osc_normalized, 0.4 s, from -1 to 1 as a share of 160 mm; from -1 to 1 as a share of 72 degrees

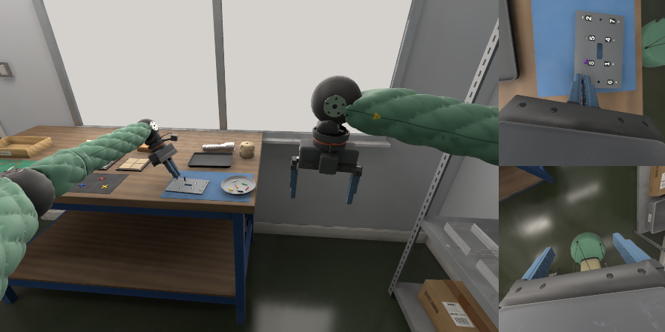R 640 -49 230, 0 0 -100, 0 -100 0, 110. L 981 486 29, -8 -50 -86, -99 15 1, 4. Camera 154 20 552, 87 17 -47, 19 -98 0

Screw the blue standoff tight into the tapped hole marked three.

[0.002, -0.008, -0.001, 0.000, 0.000, -0.001, -1.00, 0.009, -0.008, 0.004, -0.008, 0.006, -0.137, 1.00]
